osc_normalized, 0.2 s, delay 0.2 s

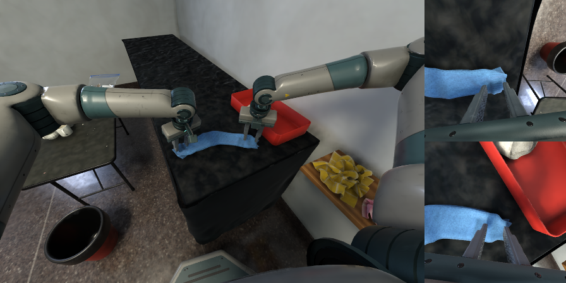R 565 -312 39, 18 -9 -98, -47 -88 0, 39. L 594 -3 42, 29 12 -95, -38 92 0, 39. Base. Head -14 46. Camera 134 -22 523, 67 -17 -72, -25 -97 0

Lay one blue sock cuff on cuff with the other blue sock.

[-0.009, -0.016, 0.032, 0.088, 0.074, 0.001, 0.35, -0.021, 0.051, 0.077, -0.058, 0.066, -0.001, 0.35, 0.000, 0.000, 0.000, 0.000, 0.000]
